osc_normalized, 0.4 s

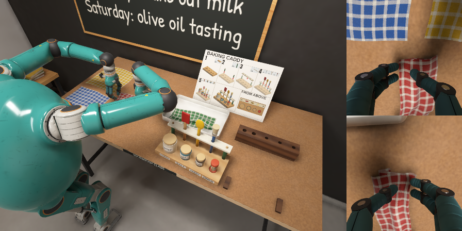R 488 -180 50, -1 1 -100, -100 -5 1, 22, tips 0 -21 146, 12 19 147, -12 19 146. L 476 16 50, -1 0 -100, 100 4 -1, 20, tips 0 19 146, 12 -18 147, -12 -18 147. Base. Camera -160 -757 828, 60 36 -71, 51 -86 0

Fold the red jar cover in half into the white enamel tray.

[0.130, 0.008, 0.084, 0.000, 0.000, 0.000, 0.87, 0.000, 0.050, -0.017, 0.000, -0.041, -0.014, 0.000, -0.030, -0.012, 0.144, -0.007, 0.086, 0.000, 0.000, 0.000, 0.79, 0.000, -0.015, -0.003, 0.000, 0.012, -0.003, 0.000, 0.011, -0.003, 0.000, 0.000, 0.000]
